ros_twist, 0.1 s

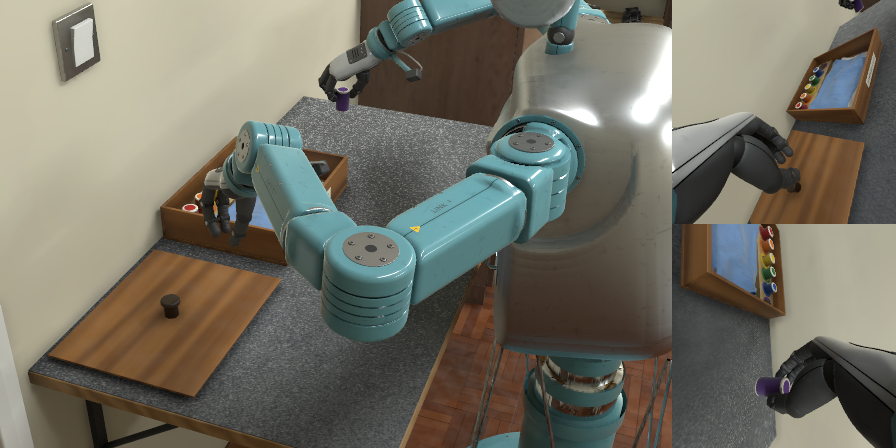R 565 -337 121, 29 -44 -85, 84 55 0, 21, tips 15 28 125, 21 66 125, 4 63 125. L 513 264 153, 10 0 -99, -85 51 -9, 18, tips 15 -31 124, 21 -64 125, 4 -64 125. Base. Camera -25 1221 845, 31 -79 -53, -93 -37 1

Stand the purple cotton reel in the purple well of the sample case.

right_twist: {linear: {x: 0.077, y: 0.120, z: 0.011}, angular: {x: 0.00, y: 0.00, z: 0.00}}
right_gripper: {position: 0.006}
right_thumb: {thumb_x: 0.000, thumb_y: 0.000, thumb_z: 0.000}
right_index: {index_x: 0.000, index_y: 0.000, index_z: 0.000}
right_middle: {middle_x: 0.000, middle_y: 0.000, middle_z: 0.000}
left_twist: {linear: {x: 0.000, y: 0.000, z: 0.000}, angular: {x: 0.00, y: 0.00, z: 0.00}}
left_gripper: {position: 0.019}
left_thumb: {thumb_x: 0.000, thumb_y: 0.000, thumb_z: 0.000}
left_index: {index_x: 0.000, index_y: 0.000, index_z: 0.000}
left_middle: {middle_x: 0.000, middle_y: 0.000, middle_z: 0.000}
cmd_vel: {linear: {x: 0.000, y: 0.000}, angular: {z: 0.00}}
